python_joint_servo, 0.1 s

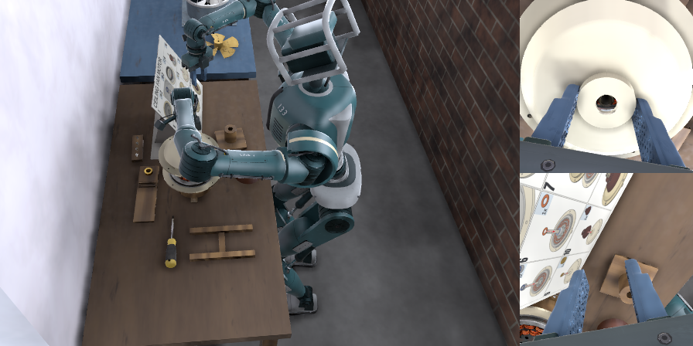R joints 113 60 -105 109 -77 91 -91, 427 -277 230, 1 1 -100, -66 -75 -1, 36. L joints 109 21 -103 101 -74 81 95, 420 36 204, 0 0 -100, 32 -95 0, 51. Torso joints 349. Base. Camera 158 1118 1371, 1 -64 -76, -100 -6 3
right.servo_j([1.974, 1.049, -1.829, 1.906, -1.350, 1.583, -1.590])
right.gripper.move(0.036)
left.servo_j([1.898, 0.362, -1.802, 1.758, -1.288, 1.409, 1.663])
left.gripper.move(0.051)
torso.move(0.349)
base.move(0.000, 0.000, 0.000)

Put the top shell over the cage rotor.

right.servo_j([1.973, 1.050, -1.830, 1.908, -1.352, 1.581, -1.589])
left.servo_j([1.893, 0.364, -1.807, 1.761, -1.280, 1.400, 1.665])
left.gripper.move(0.041)
torso.move(0.350)
